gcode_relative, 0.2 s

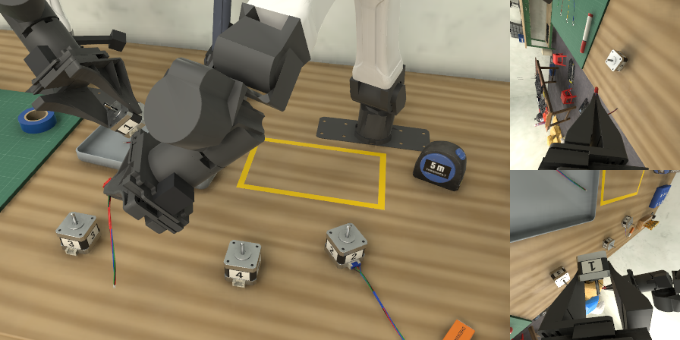R 284 -57 132, 34 67 -66, -22 74 64, 42. L 432 -3 137, 25 -76 -61, -22 57 -80, 1. Camera 797 250 509, -75 -17 -64, -22 97 0

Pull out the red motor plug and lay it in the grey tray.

T1 G91 G1 X-0.4 Y0.0 Z-0.1 A0.0 B0.1 C0.1 S31.5
T2 G91 G1 X0.4 Y0.2 Z-0.2 A0.1 B-0.1 C0.1 S0.0
